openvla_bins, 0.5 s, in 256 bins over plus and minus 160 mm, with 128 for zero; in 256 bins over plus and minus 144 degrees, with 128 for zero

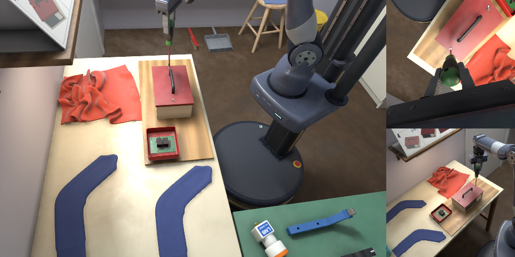R -86 -365 963, -7 61 79, -38 72 -59, 32. Base. Camera 843, 8 -60 -80

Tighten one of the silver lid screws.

127 133 133 127 134 136 1 128 128 128
